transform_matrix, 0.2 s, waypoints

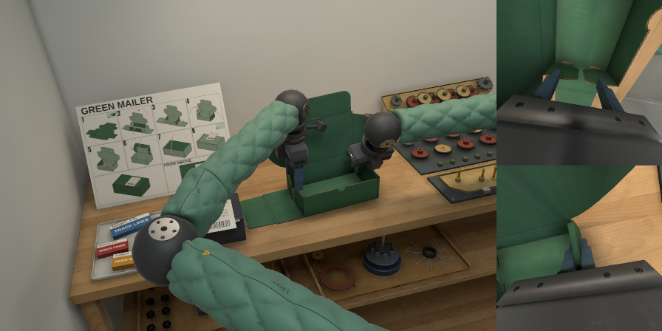R 826 -38 42, 49 -7 -87, -13 -99 1, 9. L 827 171 81, 0 0 -100, -99 17 0, 69. Base. Camera -68 590 777, 80 -26 -55, -37 -92 -10
right matrix: 0.860 -0.133 0.493 0.826 -0.110 -0.991 -0.074 -0.038 0.499 0.010 -0.867 0.042; gripper: 0.009
left matrix: -0.172 -0.985 -0.003 0.827 -0.985 0.172 0.003 0.171 -0.003 0.003 -1.000 0.081; gripper: 0.069
base: 0.000 0.000 0.000

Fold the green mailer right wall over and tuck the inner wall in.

right matrix: 0.858 -0.131 0.497 0.826 -0.116 -0.991 -0.062 -0.039 0.500 -0.004 -0.866 0.033; gripper: 0.005
left matrix: -0.175 -0.984 -0.017 0.827 -0.985 0.175 0.000 0.170 0.003 0.017 -1.000 0.065; gripper: 0.071
